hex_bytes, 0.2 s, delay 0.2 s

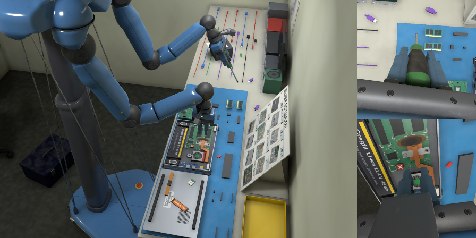R 97 1143 1182, 0 100 0, 98 0 -20, 17. L 231 1024 1561, 46 88 -10, -31 5 -95, 30. Base. Camera 1259, -1 67 74, 100 1 0

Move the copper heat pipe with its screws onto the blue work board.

8008028E7800800800D2E7928118C9800800800C94800800800
